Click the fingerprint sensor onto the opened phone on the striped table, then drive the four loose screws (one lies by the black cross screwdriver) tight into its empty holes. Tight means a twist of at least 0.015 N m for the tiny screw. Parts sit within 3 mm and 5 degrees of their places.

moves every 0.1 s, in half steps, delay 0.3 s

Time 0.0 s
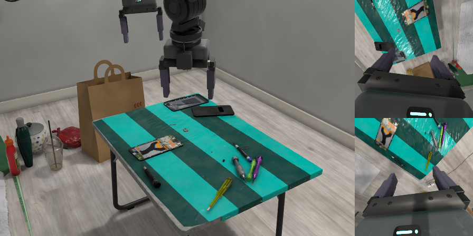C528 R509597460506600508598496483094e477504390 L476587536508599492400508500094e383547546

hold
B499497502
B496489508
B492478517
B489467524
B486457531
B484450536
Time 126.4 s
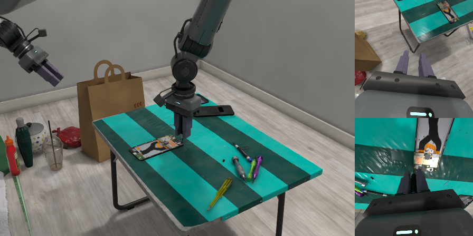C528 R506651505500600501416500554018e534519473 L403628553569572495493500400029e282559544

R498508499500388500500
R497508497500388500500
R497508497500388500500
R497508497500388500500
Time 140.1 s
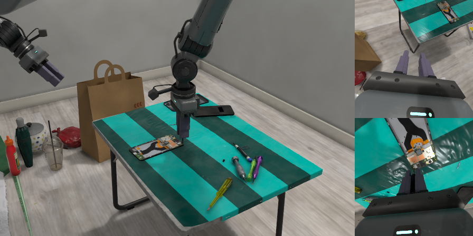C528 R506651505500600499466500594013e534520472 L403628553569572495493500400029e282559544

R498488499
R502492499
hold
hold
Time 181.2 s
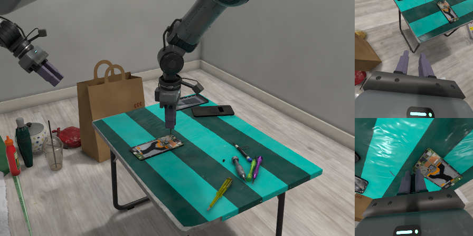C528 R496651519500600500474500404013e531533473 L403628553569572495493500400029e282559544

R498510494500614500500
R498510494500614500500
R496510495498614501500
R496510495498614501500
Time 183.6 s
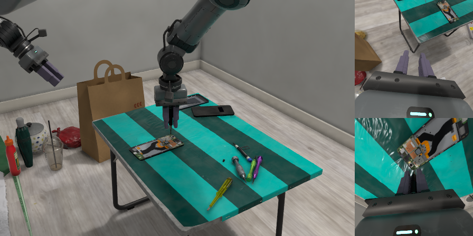C528 R496651519500600500404500473018e531534471 L403628553569572495493500400029e282559544

R496510495500386500500
R496510495500386500500
R496510495498386501500
R496510495498386501500
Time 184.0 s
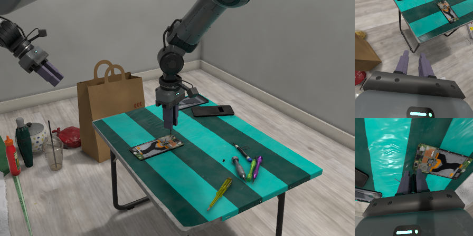C528 R496651519500600500458500409018e531534472 L403628553569572495493500400029e282559544

R496510495500386500500
R497510497500386500500
R498510494500386500500
R498510494498386501500
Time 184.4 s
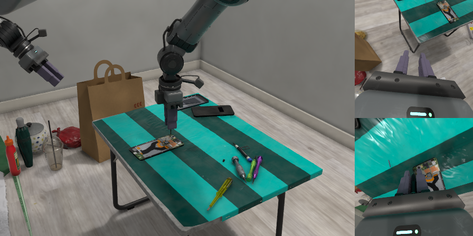C528 R496651519500600500542500409018e531533473 L403628553569572495493500400029e282559544

R496510495498386501500
R496510495500386500500
R497510497500384500500
R496510495498386501500
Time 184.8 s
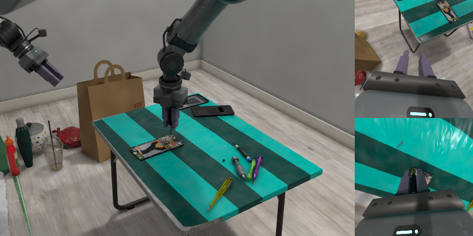C528 R497651519500600500596500474018e532532474 L403628553569572495493500400029e282559544

R496510495498386501500
R497510497500390500500
R497510497500410500500
R497510497500436500500
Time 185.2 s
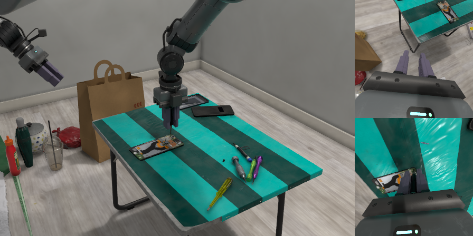C528 R496651519500600500582500557018e532532475 L403628553569572495493500400029e282559544

R499510496498464501500
R498510494
hold
R496510495500500500500
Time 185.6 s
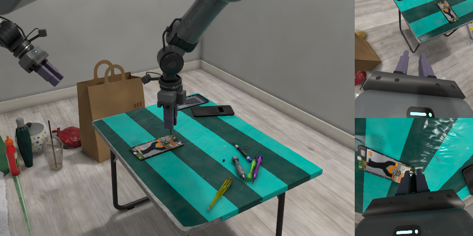C528 R496651519500600501529499596018e532531475 L403628553569572495493500400029e282559544

hold
hold
hold
R499510496500500500482
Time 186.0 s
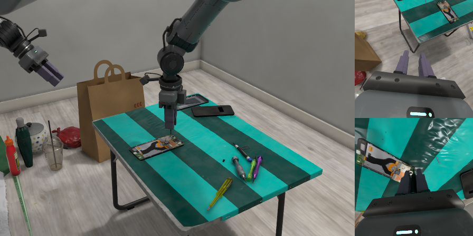C528 R496651519500600500524500597018e532531476 L403628553569572495493500400029e282559544

hold
hold
hold
hold
hold
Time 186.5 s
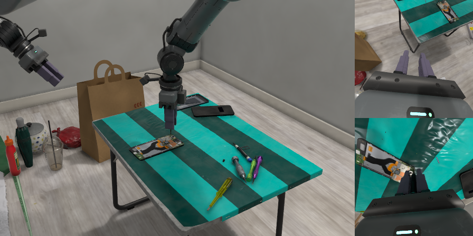C528 R497651519500600501524499597014e532531475 L403628553569572495493500400029e282559544

R497512497498512501500
R497512497498536501500
R497516497500564500500
R497518497500592500500
R497522497500610500500
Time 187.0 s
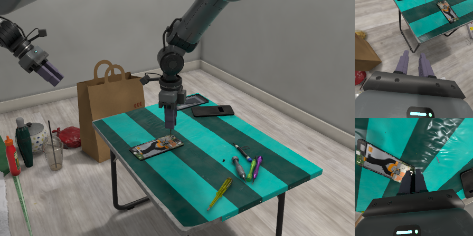C528 R497651519500600500527500596013e532531476 L403628553569572495493500400029e282559544

R497524497500614500500
R497528497500614500500
R497530497499616498500
R497530497499614498500
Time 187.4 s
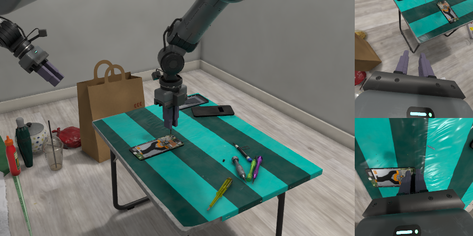C528 R497651519500600500580500561013e532532475 L403628553569572495493500400029e282559544

R496530495499614498500
R496530495499616498500
R496530495499614498500
R496530495501614498500
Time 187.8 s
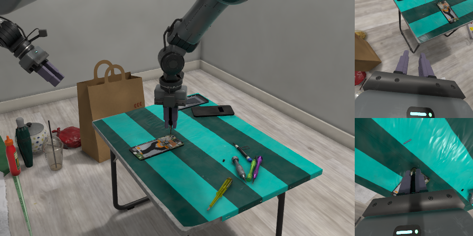C528 R496651519499600500598501479014e531533474 L403628553569572495493500400029e282559544

R496530495501616498500
R496530495500616500500
R498530494500616500500
R496530495500614500500
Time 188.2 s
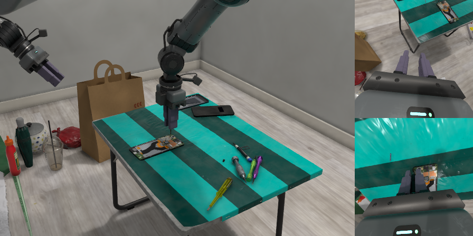C528 R496651519500600500548500412013e531533473 L403628553569572495493500400029e282559544

R496530495499614498500
R496530495499616498500
R496530495500616500500
R496530495500614500500
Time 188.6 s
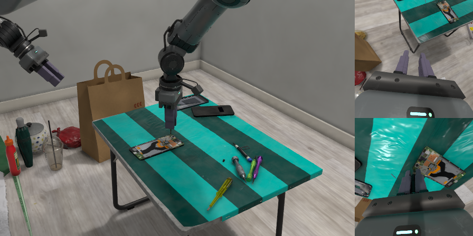C528 R497652519500600500464500407013e531534472 L403628553569572495493500400029e282559544

R496530495500614500500
R496530495500616500500
R496530495500616500500
R496530495499616498500
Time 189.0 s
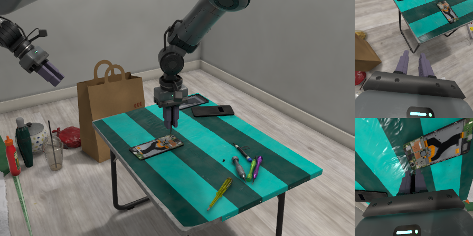C528 R497652519500600500405500467013e530536470 L403628553569572495493500400029e282559544

R496530495499614498500e490526486
R496530495500602500500
R496530495500580500500
R496530495500550500500
